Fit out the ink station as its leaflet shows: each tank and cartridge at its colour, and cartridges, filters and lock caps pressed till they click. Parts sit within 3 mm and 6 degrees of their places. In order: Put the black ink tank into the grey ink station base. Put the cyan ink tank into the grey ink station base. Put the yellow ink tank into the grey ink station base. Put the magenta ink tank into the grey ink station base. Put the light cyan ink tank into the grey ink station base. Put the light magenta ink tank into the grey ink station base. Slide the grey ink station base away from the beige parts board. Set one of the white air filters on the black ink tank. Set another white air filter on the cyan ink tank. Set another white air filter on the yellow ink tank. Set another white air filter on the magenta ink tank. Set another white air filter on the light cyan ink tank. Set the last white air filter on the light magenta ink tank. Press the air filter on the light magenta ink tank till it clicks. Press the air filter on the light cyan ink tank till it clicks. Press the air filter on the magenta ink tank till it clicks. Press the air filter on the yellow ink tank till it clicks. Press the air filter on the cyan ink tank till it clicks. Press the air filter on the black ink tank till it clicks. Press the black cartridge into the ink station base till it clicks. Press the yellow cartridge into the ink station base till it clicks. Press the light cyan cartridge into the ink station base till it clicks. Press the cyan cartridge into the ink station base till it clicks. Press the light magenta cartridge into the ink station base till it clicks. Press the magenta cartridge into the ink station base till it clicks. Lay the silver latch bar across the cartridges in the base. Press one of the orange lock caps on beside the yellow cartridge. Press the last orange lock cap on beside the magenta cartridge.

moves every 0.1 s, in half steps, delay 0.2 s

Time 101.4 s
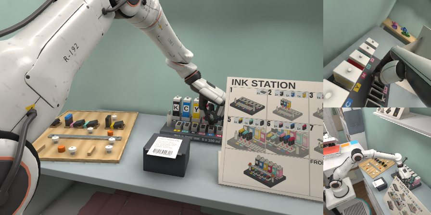C516 R550568448503600509597499475000t527560675i524574678m510563591r486560581l469559574e473470356

Rt500535484
R498500487
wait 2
R500500496t499527488i506470486m500500501r500500501l501500501
R503498501t496495500i500502499m500499506r500497504l502497503
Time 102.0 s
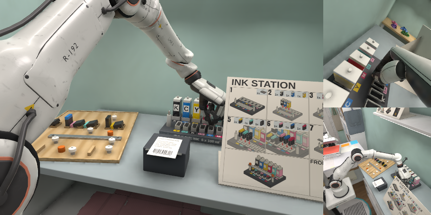C516 R549568447503600509597500474000t527560676i524574678m510564589r486561579l468559572e473470356

R503490505t496462502i498534502m500497508r500498508l501499506
R503480505t497453502i497550500m499499512r500497512l501498507
R499464503t497451500i498544500l500499505
R496454497t498468497i500524498m499501507r500499506l500499502
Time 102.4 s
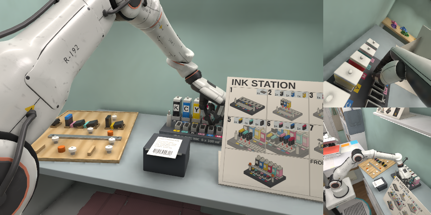C516 R550567448502600508597500474013t524542678i522591680m510562596r486558585l469557577e473472357

R490450498500498500500t499488498l500500502
R480456501500494500500t499499499l501500502
R454460506498486501500t500503501l501500502
R429466509497480499500l500500502
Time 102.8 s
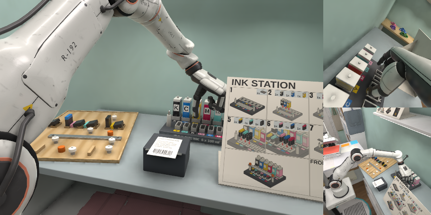C516 R549559448502600508597500475071t521502676i521626679m508562605r486557593l469556581e472469355

R410466512497474499500l500500502
R401466512496472502500
R398470511496470502500
R399482513496470502500
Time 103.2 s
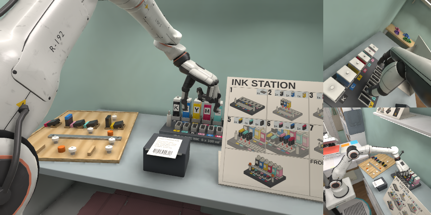C516 R532550451502600506600499492068t521505677i521627678m508562605r486557594l469556584e463460349

R395492513496470502500
R395500513496470502500
R396504512496470502500
R397506514496470502500
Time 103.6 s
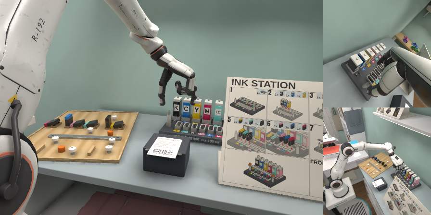C516 R509547454500600504599499515068t521505677i521627678m508562605r486557594l469556584e455455344

R395508515498470501500
R395510513498468501500
R395510513498468501500
R395508513496470502500
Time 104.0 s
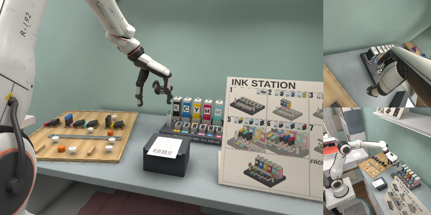C516 R490549457501600501594499534068t521505677i521627678m508562605r486557594l469556584e450454342

R395508513496470502500
R395508515498468501500
R397508514498468501500
R396508512498470501500
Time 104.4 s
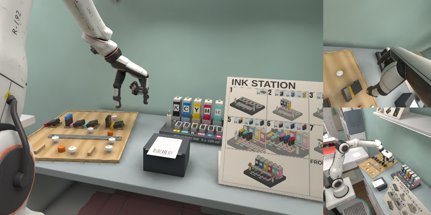C516 R464551461502600499582500557068t521505677i521627678m508562605r486557594l469556584e442453341

R395508513498470501500
R395508513499468498500
R397508514499470498500
R395508513498470501500
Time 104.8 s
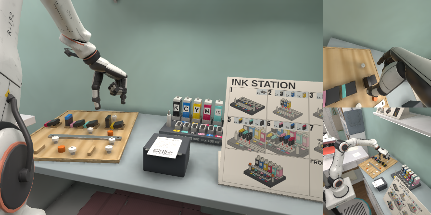C516 R440553464504600497566500575068t521505677i521627678m508562605r486557594l469556584e436454342

R396508512498470501500
R396508512500468500500
R397508514500468500500
R396512512500470500500
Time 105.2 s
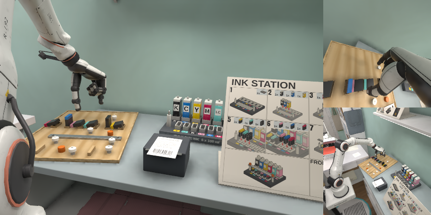C516 R417556467506600496547500588068t521505677i521627678m508562605r486557594l469556584e429457345

R397514514500470500500
R397518514500470500500
R401520512500470500500
R405522512500472500500
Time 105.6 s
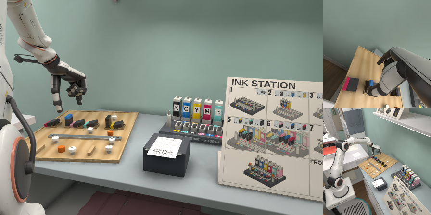C516 R395559471509600497525501597068t521505677i521627678m508562605r486557594l469556584e422462349

R420518509501476502500
R437514508501482502500
R462512506503488501500
R481514503
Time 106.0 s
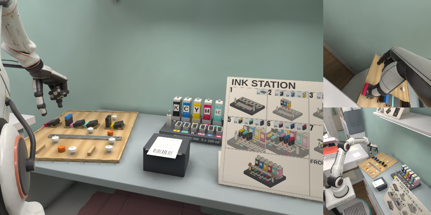C516 R375564473511599498506501600068t521505677i522627678m508562605r486557594l469556584e415468354

R496508500501498502500
hold
hold
hold
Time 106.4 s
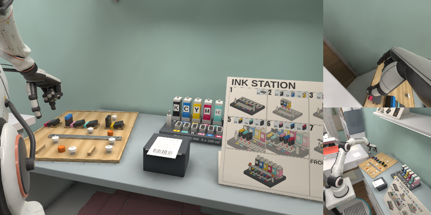C516 R371566474512599499501501600068t521505677i522627678m508562605r486557594l469556584e414470355

hold
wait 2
R504498498
hold
R503496496
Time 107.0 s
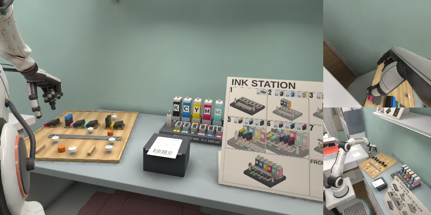C516 R371566474511599499501501600068t521505677i521627678m508562605r486557594l469556584e414470355

hold
hold
R503508496
R504520494
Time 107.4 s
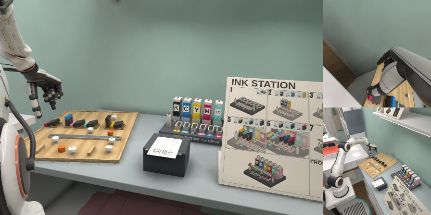C516 R371566474511599499501501600068t521505677i521627678m508562605r486557594l469556584e414469354

R506530495
R505532497
R505528497
R507522496
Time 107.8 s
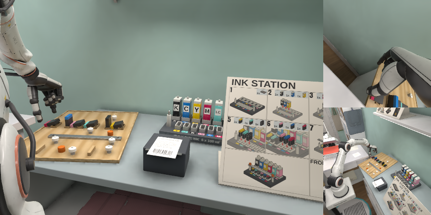C516 R372572474511599499501501600068t521505677i521627678m508562605r486557594l469556584e414471355

R510510497502500499500
R511502499
R508498498
R508498498
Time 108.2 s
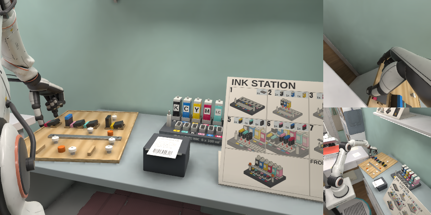C516 R373575474512599500501500600068t521505677i521627678m508562605r486557594l469556584e414471356

R508498498
R511498499
R514498502500502500500t499501500i500499500
R518498504500504500500t498511500i500490500m500500497r500501498l501500498
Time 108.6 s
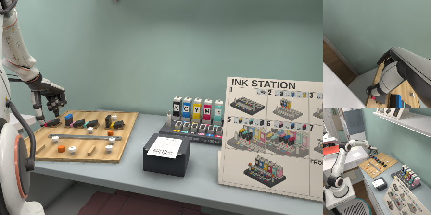C516 R375575474512599500502500600068t523505677i522627678m508562605r486557594l469556584e415471356

R523498506500504500500t498520500i500481500m501500495r500500496l501501496
R528498506500504500500t499523499i501478499r500500496
R529498508500506500500t498510500i500491500m500500495r500500496l501501496
R529500508500506500500t497497500i499504500m500500496r500500496l501501497
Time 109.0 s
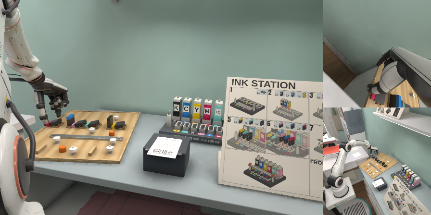C516 R377575475511599499504500600049t524518677i523614679m509562601r486557591l470557581e416471356

R528500506500506500500t497490500i498511500m500500496r500500496l500501497
R528500506502506499500t497489500i498512500m500500496r500501496l500501497
R529500508501506497500t497490500i499510500m500500496r500501496l500501497
R530500507499506498500t497492500i499508500r499502498l500500498
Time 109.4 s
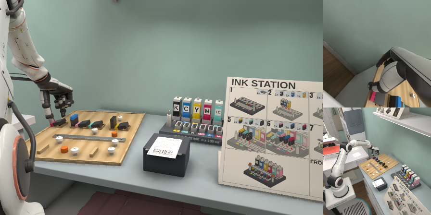C516 R383575477511599499509500600050t524518677i522615678m509562596r486557585l470558577e418471357

R530500507500506500500t498494500i499506500m500500501r499501500l500499501
R530500505500506500500t498495500m500500503r499501503l500499503
R530500505i499503500m500500505r500500504l501499504
R530500505501506497500t497496499i499503499m500500505r500499504l501499503
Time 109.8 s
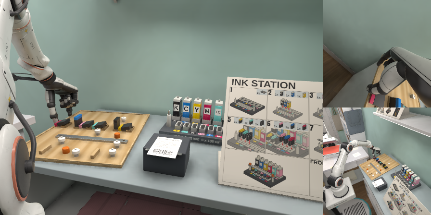C516 R388575479511599498513501599060t524511677i522622679m509562595r486559584l469558576e419471359

R530500505502506499500t497497499m500500504r500499503l501499503
R528500506500506500500m500500503r500499503
R528498506500506500500i499502500m500500502l500499502
R530498505502506499500m500500502
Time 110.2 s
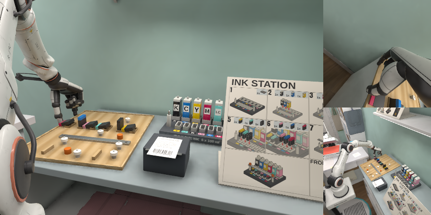C516 R393575481511599498517501599064t524508677i522624678m509562600r486558589l470556580e421472359

R530498502502506499500r500500501l500500501
R529498503499506498500r500500501l501500501
R524498503499504498500m500500501
R520498503500504500500t498499500r500500501
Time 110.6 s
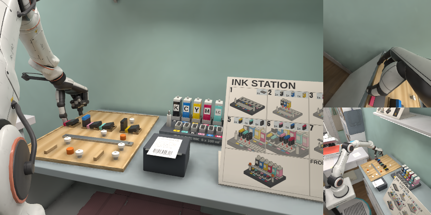C516 R399575482511599497521500598065t523508677i522625678m509562602r486557591l470556582e422472360

R516498501
R513498500
hold
hold
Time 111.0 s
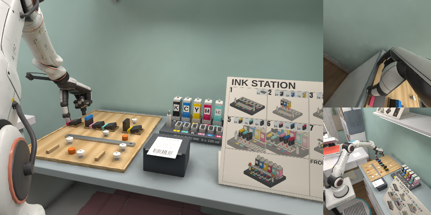C516 R401575483511599497522501597066t524507677i522625678m509562603r486557592l470556582e423472361

Rl500500501
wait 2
R497496499
R491490500
R491470500i500501500m500500501
R496452500t499499500i500502500m500500503r500500502l500500501
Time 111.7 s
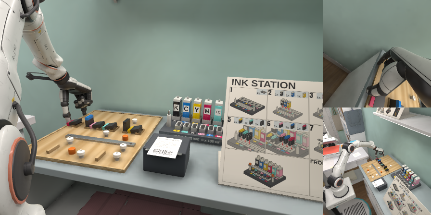C516 R400575483511599497523501597066t522507677i521625678m509562603r486557592l470556583e423472361

R499448498
R501460497
R501476497
R502490499
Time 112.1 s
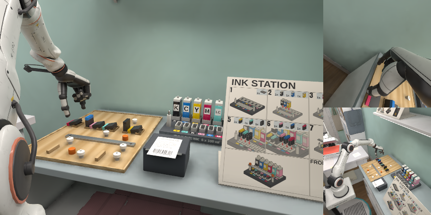C516 R400566483511599497522500597068t521506677i521627678m509562606r486557594l469556584e423470359

hold
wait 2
Rt500498501i502503501m500500506
Rt500491501i505510501m499502529
Rt500484500i508513501m498530559
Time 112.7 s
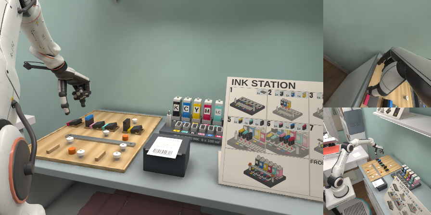C516 R400565484511599497522501597068t521506677i521627678m509562606r486557594l469556584e423470359

Rt500482498i508513499m499576562
Ri508511498m501574540
Rm502553512
Rm502523500
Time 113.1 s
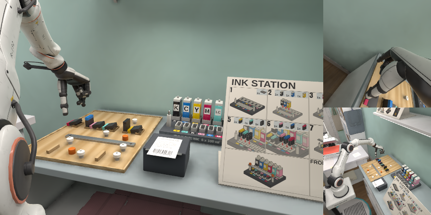C516 R400565484511599497522501597118t521487676i530643679m507612675r486557594l469556584e423470359

hold
R503496496t500502501i500498501m500497500
R507490496t500507501i500492501m500488500
R513482495t500512501i500488501m500488500
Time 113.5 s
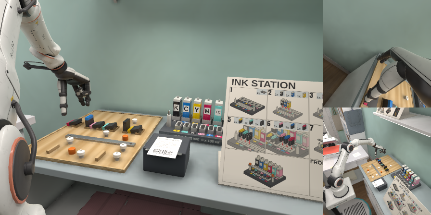C516 R400565484511599497522501597136t521485675i534649677m509648678r486557594l469556584e423470358

R521480494t500513501i500488500m500489500
R529482492501502502500i500490500m500488500
R540486491i500489500m500488500
R549486491501500502500i500489500m500488500
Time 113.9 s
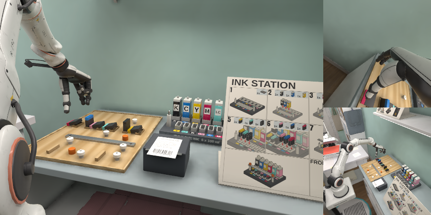C516 R403562483511599497523500597116t521497677i534634678m509633678r486557594l469556584e425467357

R556488487t500501498i500490500m500488500
R560488485499500503500t500508499i500489500m500488500
R563486486500502504500t500510500i500489500m500488500
R565488487t500511500i500489500m500488500
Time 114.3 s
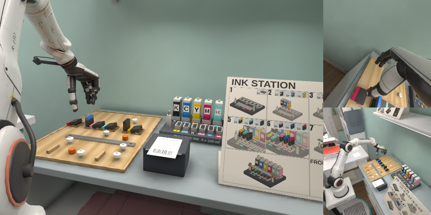C516 R413559481510600498523500597096t521501677i534621678m509617678r486557594l469556584e431463353

R563490488501500502500t500512500i500488500m500488500
R565494487501500502500t500511500i500488500m500488500
R564494485t500511500i500487500m500495500
R566494484501502502500t500511500i500494500m500496500
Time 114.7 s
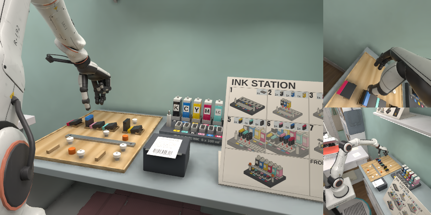C516 R427557478507600498523500597067t521516677i534606678m509602678r486557594l469556584e437459349

R564496485501502502500t500511500i500496500
R567498486499502503500t500512500
R565498487500500504500t500503499i500497499m500498499l501500500
R564498485t501513497i499492498m500493498r500500497l501500498
